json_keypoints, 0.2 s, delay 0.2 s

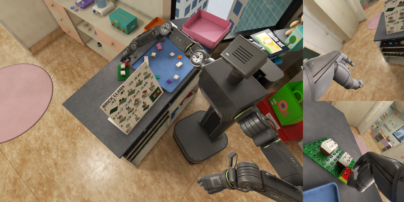R 381 -701 43, 1 0 -100, 92 -40 1, 6, tips 14 26 90, 15 53 92, 5 36 62, -8 34 55, -18 33 50. L 381 298 361, 0 0 -100, -97 26 0, 30, tips 13 -10 104, 12 -69 105, 5 -37 63, -8 -34 55, -17 -32 50. Base. Camera 555 240 1157, -16 -42 -89, -89 45 -6
{"right": {"points": [380.4, -701.1, 162.6, 369.6, -695.5, 42.6, 393.2, -705.6, 42.7], "thumb": [14.2, 26.3, 90.2], "index": [14.7, 52.9, 91.6], "middle": [5.4, 36.4, 61.6], "ring": [-8.0, 34.1, 55.2], "little": [-17.7, 33.1, 50.0]}, "left": {"points": [381.9, 298.8, 481.0, 357.3, 304.8, 361.1, 405.6, 292.0, 361.0], "thumb": [12.7, -9.9, 104.2], "index": [12.3, -68.6, 105.5], "middle": [5.4, -36.6, 62.7], "ring": [-8.2, -33.6, 55.1], "little": [-17.5, -32.4, 50.1]}, "base": [0.0, 0.0, 0.000]}

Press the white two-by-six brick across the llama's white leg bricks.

{"right": {"points": [380.6, -701.0, 198.9, 364.4, -693.0, 78.8, 398.9, -707.9, 79.0], "thumb": [14.2, 18.3, 90.2], "index": [13.7, 60.9, 91.6], "middle": [5.4, 37.1, 62.0], "ring": [-8.1, 34.6, 54.7], "little": [-17.6, 33.0, 50.4]}, "left": {"points": [381.9, 299.3, 480.8, 357.2, 305.2, 360.9, 405.7, 292.3, 360.8], "thumb": [12.1, -9.9, 104.9], "index": [12.4, -68.7, 105.5], "middle": [5.4, -36.6, 62.8], "ring": [-8.2, -33.7, 54.5], "little": [-17.2, -32.5, 50.2]}}
